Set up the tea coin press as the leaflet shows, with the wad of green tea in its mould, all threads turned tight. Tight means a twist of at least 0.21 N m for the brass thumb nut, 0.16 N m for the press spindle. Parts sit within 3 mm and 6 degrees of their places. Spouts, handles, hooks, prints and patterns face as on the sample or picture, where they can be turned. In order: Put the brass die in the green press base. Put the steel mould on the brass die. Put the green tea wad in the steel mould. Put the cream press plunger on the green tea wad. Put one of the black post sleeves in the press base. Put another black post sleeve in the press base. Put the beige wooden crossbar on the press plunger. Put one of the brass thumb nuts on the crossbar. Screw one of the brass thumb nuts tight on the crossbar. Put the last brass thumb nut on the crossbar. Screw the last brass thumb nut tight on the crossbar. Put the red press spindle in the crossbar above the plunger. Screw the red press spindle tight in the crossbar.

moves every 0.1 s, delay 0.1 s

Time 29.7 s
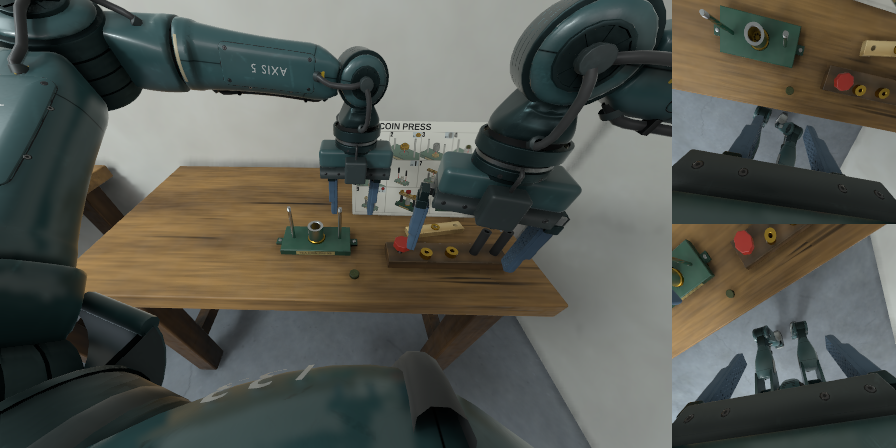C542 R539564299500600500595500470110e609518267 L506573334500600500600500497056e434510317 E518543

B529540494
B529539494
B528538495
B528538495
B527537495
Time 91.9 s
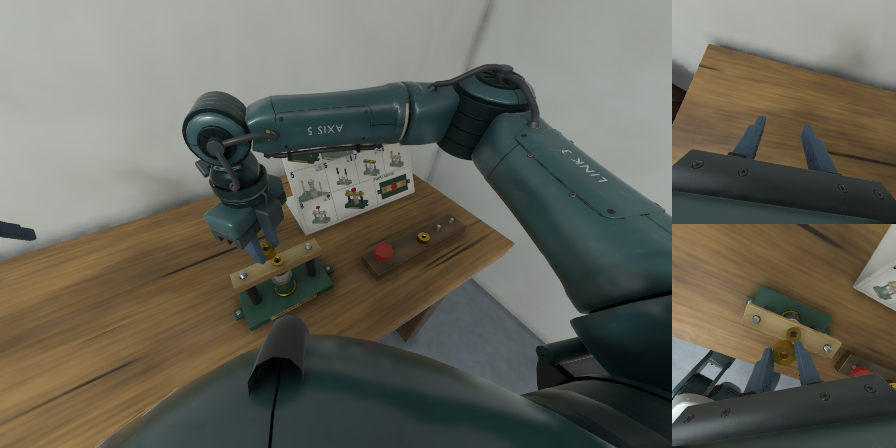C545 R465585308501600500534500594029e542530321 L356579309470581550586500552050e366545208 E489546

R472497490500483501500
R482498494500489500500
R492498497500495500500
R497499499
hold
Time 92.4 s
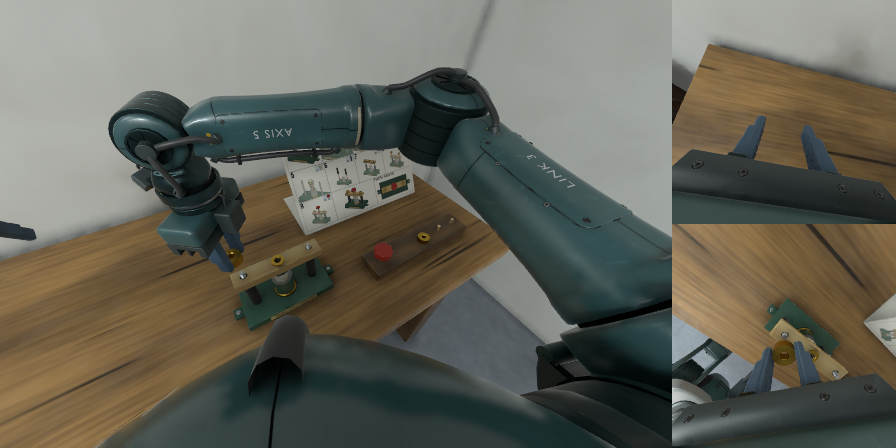C545 R454584303500600500512500599029e529530318 L356579309470581550586500552050e366545208 E489546

hold
R501507501
R501513501500500501500
R501517501
R501517501500500501500
R500516501
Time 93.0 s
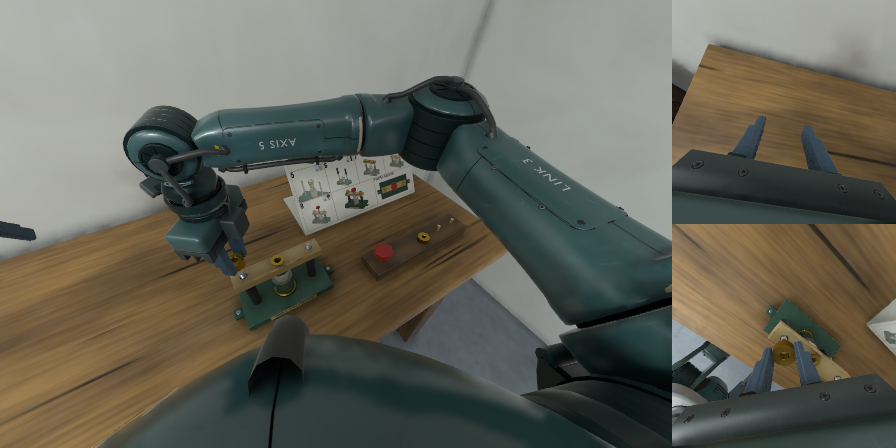C545 R454588304499600500512500599029e529533318 L356579309470581550586500552050e366545207 E489546

R500513501
R500510500
R500508499
R500507500
R500507500
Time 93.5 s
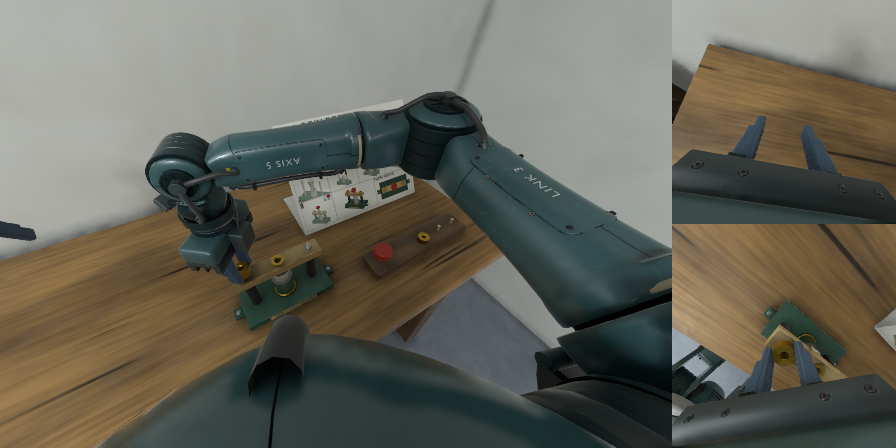C545 R454594304498600500512500599029e529536319 L356579309470581550586500552050e366545208 E489546

hold
hold
hold
R501503501500522500500
R501503501500545500500
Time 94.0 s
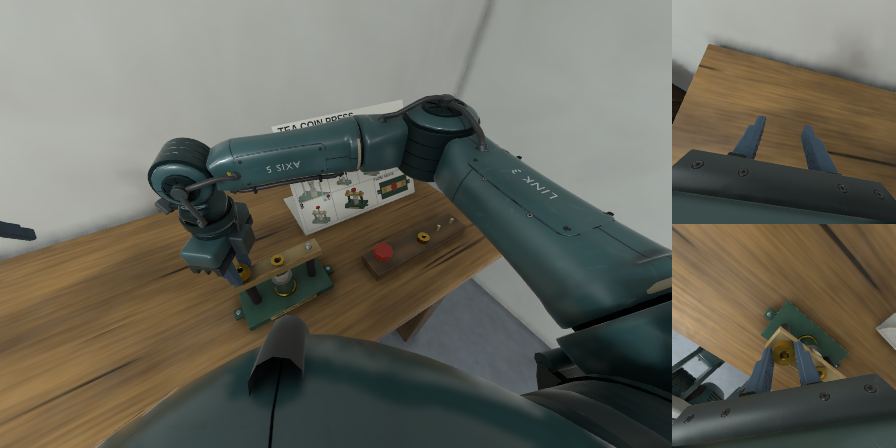C545 R454596304498600500514500599029e529537319 L356579309470581550586500552050e366545208 E489546

R501503501499555500500
R501503501499556500500
R501503501499557500500
R501503501498557500500
R501503500498556500500e501497500
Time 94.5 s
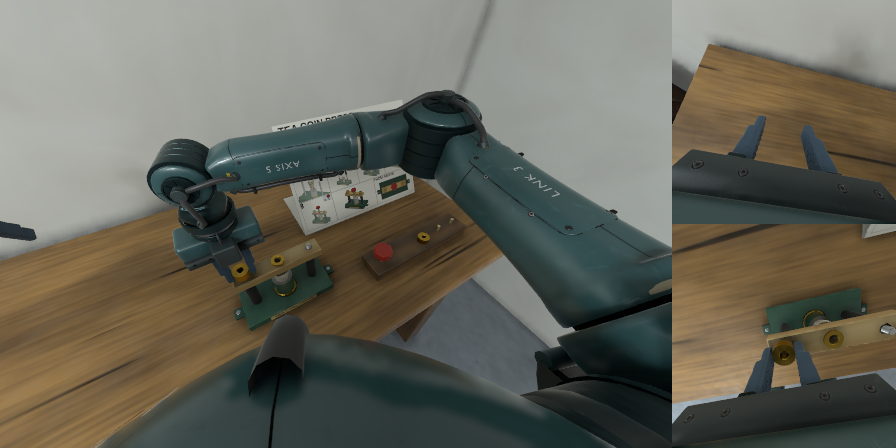C545 R454596304498600501590501544029e529535319 L356579309470581550586500552050e366545208 E489546

R501503500498556500500
R501503501499556500500
R501503501499557501500
R501503501499557501500
R501503501499557501500
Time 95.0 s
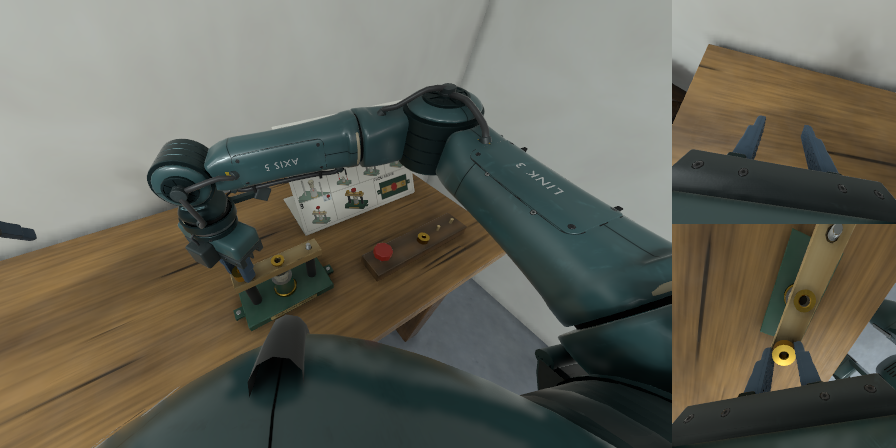C545 R454596304499600500586501449029e529534318 L356579309470581550586500552050e366545208 E489546

R501503501499556500500
R501502501499557500500
R501502501499557500500e500493499
R501502501499556500500
R500502501499556500500
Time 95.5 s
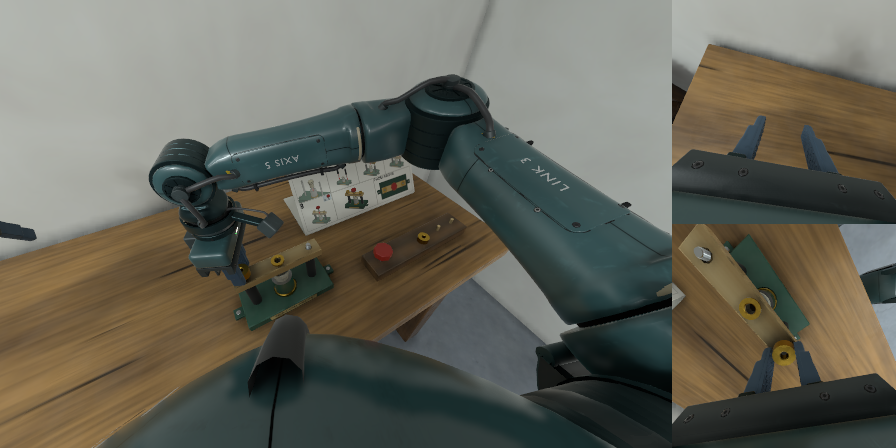C545 R454596304498600500503500400029e529531318 L356579309470581550586500552050e366545208 E489546

R500502501499557500500
R500502501499557500500
R500502501499556500500
R500502501498557500500
R500502501498557500500
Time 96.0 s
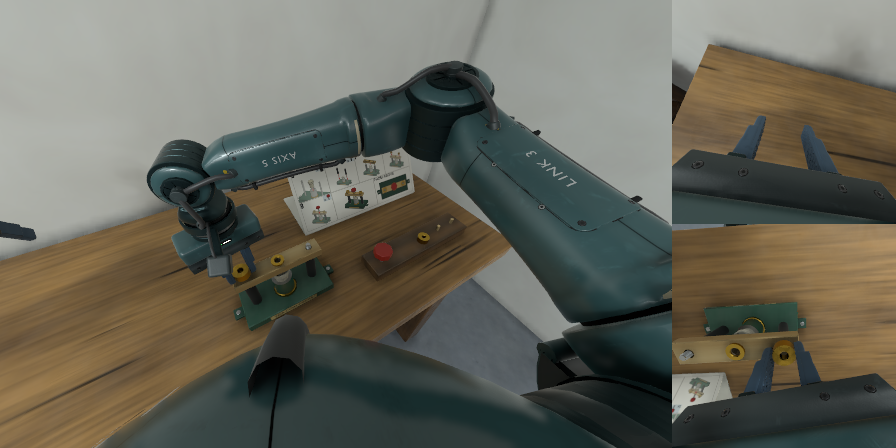C545 R454596304499600501418499442029e528528317 L356579309470581550586500552050e366545208 E489546

R500502501499557501500
R500502501499557501500
R500502501499557501500
R500502501499556501500
R500502501499556500500
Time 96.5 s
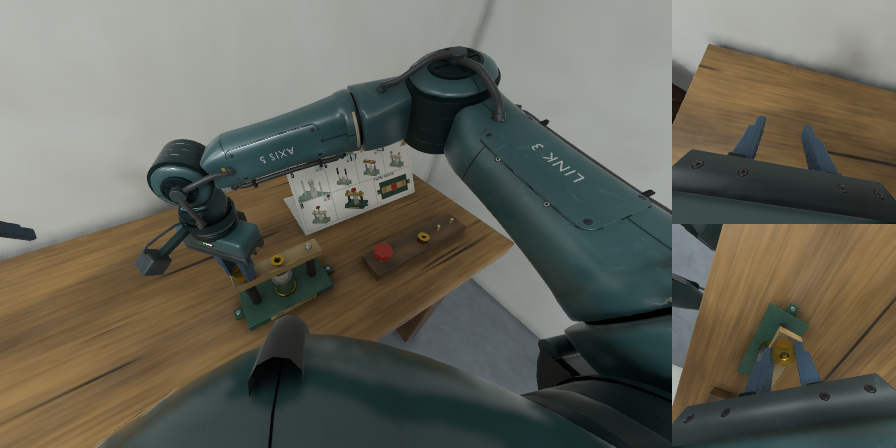C545 R454596304499600500408499538029e528525316 L356579309470581550586500552050e366545208 E489546

R500502500499553500500
R500502500500535500500e499492497
R501502500500514500500
hold
hold
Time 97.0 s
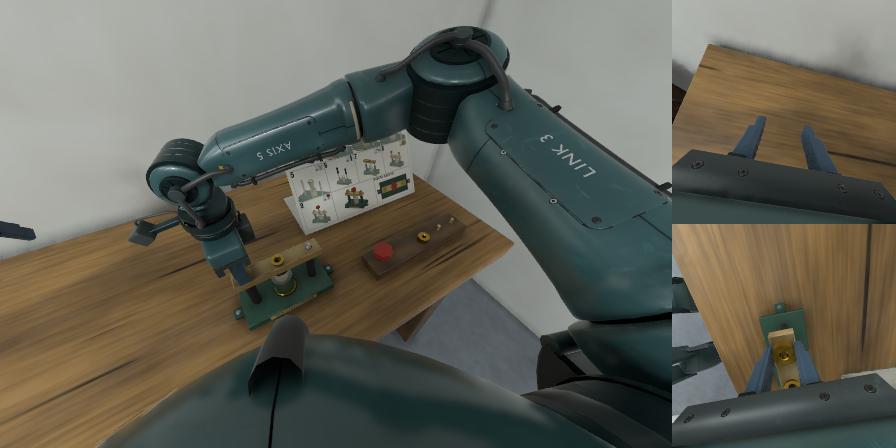C545 R454596304499600500446499584029e527521315 L356579309470581550586500552050e366545208 E489546

R500502500500500500510
hold
hold
hold
R501500500500488500500
R501500501501466500500
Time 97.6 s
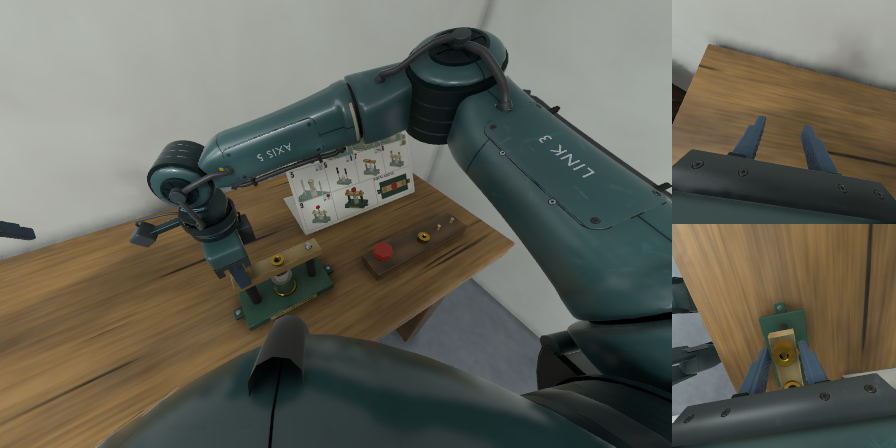C545 R454596304499600500446499584039e527522315 L356579309470581550586500552050e366545208 E489546

R500500501501449500500
R499499500501442500500
R500499500501441500500
R500500500501441500500
R500500500501442500500
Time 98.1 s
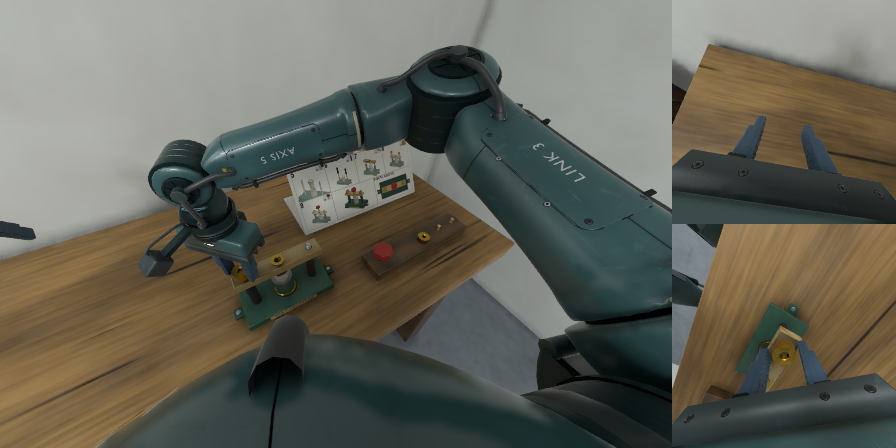C545 R455596304498600500401498516039e528525316 L356579309470581550586500552050e366545208 E489546

R500500500501442499500
R500500500501442500500
R500500500501442500500
R500500500501441500500
R500500500501442500500
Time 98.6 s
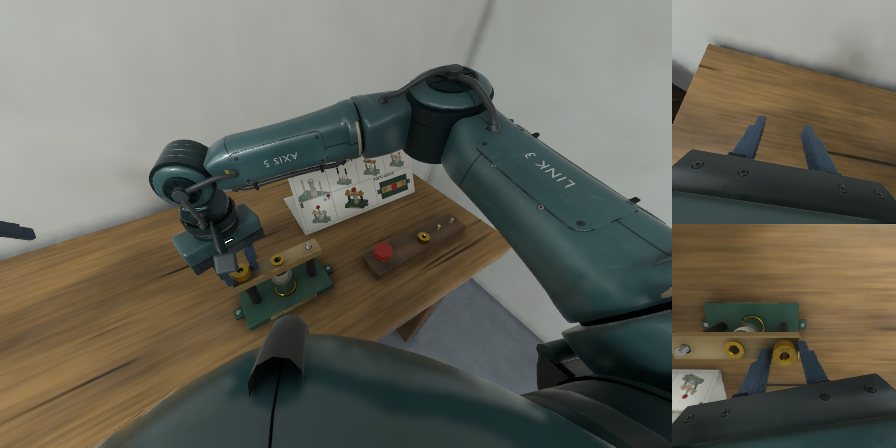C545 R455596304498600500437499422039e529529317 L356579309470581550586500552050e366545208 E489546

R500500500501442499500
R501500500501441499500
R500500500501442500500
R500500500500442500500
R500500500500441500500
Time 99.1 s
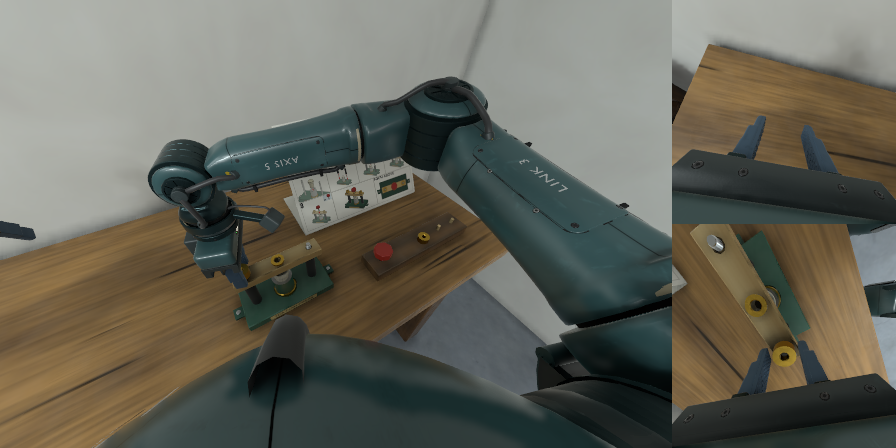C545 R455596304498600501535501406039e529532318 L356579309470581550586500552050e366545208 E489546

R500500500501441500500
R500500500501442500500e500500500
R500499500501442500500
R500499500501442500500
R500500500501442500500
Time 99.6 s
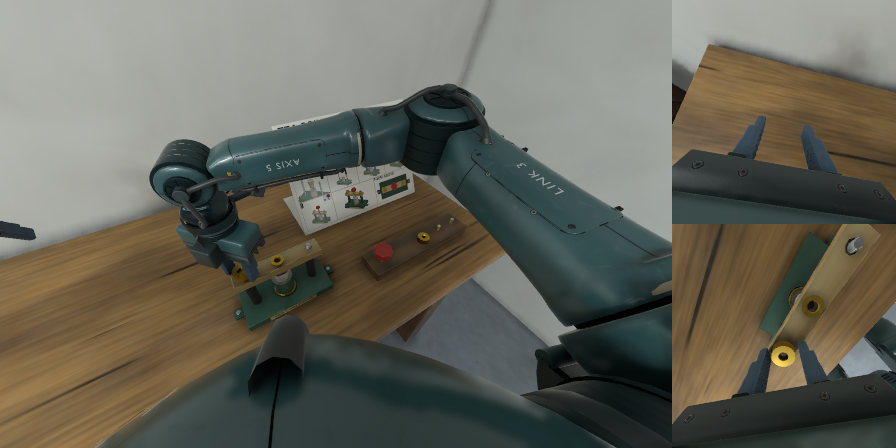C545 R455596304498600500599502484039e529534318 L356579309470581550586500552050e366545208 E489546

R500500500501442499500
R500500500501441499500
R500500500501454500500
R500500500500476500500
hold
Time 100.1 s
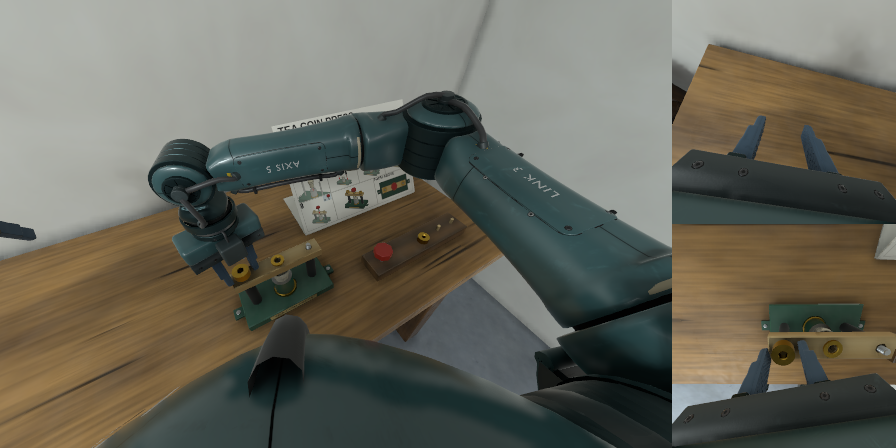C545 R455596304499600500568501574039e529536318 L356579309470581550586500552050e366545208 E489546

hold
R500500500500500500461
hold
hold
hold
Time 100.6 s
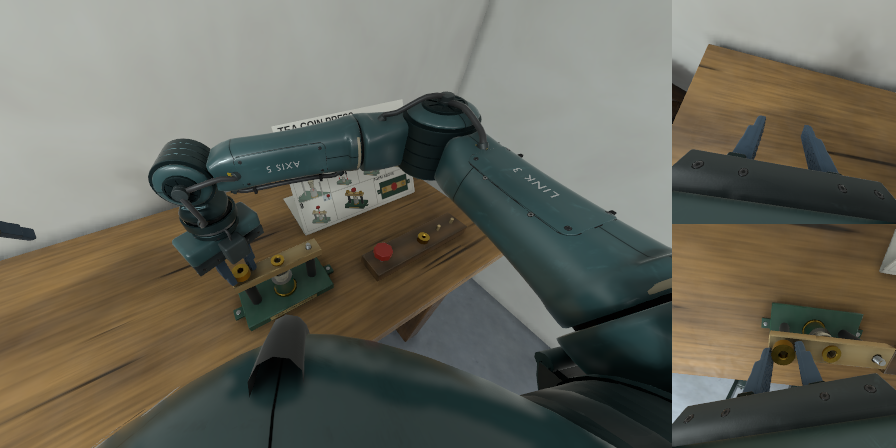C545 R454596304498600500563501578029e529536318 L356579309470581550586500552050e366545208 E489546

hold
hold
R500500501500513500500
R500500501500535500500
R500500501500552500500
R501500501499558500500
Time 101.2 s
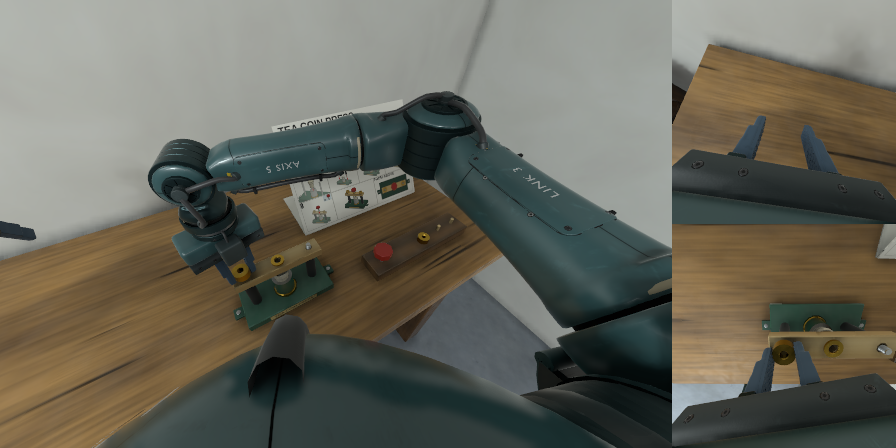C545 R454596304499600500578501562028e529536318 L356579309470581550586500552050e366545208 E489546

R501500501499560500500
R501500501499560500500
R501500501499560501500
R501500501499559501500
R501500501499559500500
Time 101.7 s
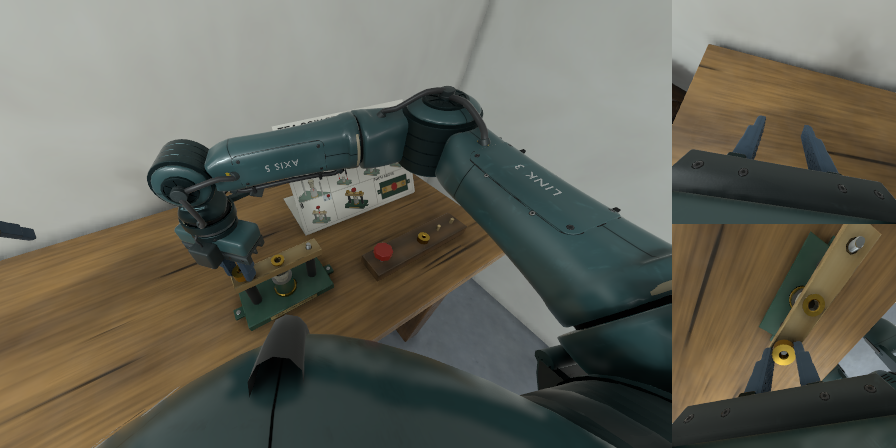C545 R454596304499600500594501465028e529534318 L356579309470581550586500552050e366545208 E489546

R501500501499559500500e500492499
R501500501499560500500
R501500501499560500500
R501500501499559500500
R501500501499559500500
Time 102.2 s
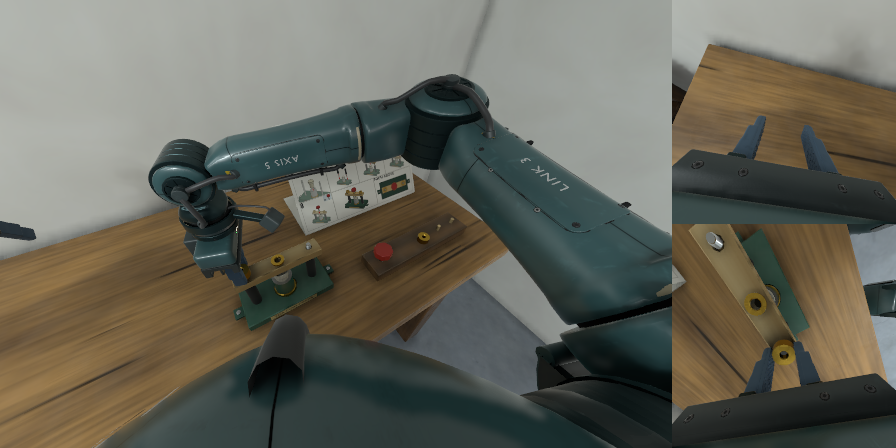C545 R454596304498600500516501401028e529531318 L356579309470581550586500552050e366545208 E489546

R501500500499558500500
R501500500498559500500
R501500500498560500500
R501500500498560500500
R501500500499559501500
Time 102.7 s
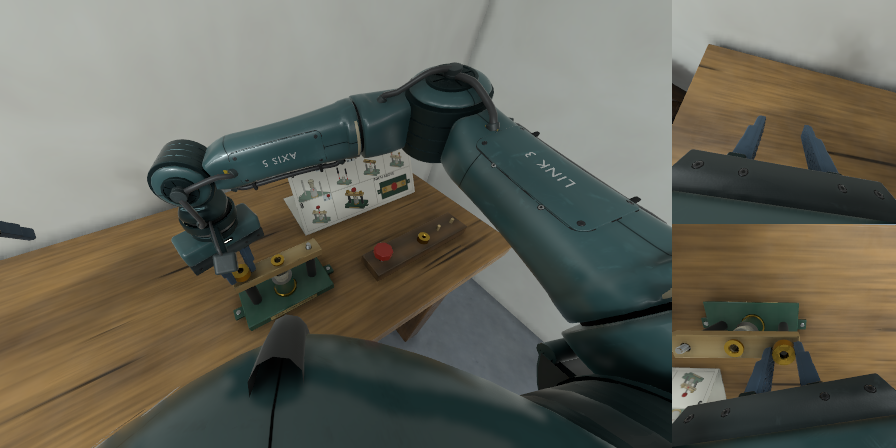C545 R454596304499600501422499437028e529528317 L356579309470581550586500552050e366545208 E489546

R501500500499559501500
R501500500499559501500
R500500500499559501500
R500500500499560501500
R500500500499559501500
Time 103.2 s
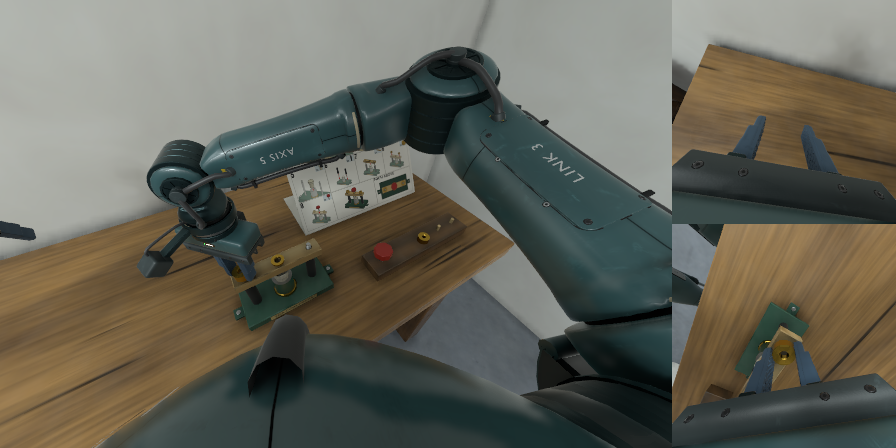C545 R455596304499600501407499535028e528525316 L356579309470581550586500552050e366545208 E489546

R500500500499545501500
R500500500499524501500
hold
hold
R500500500500500500511
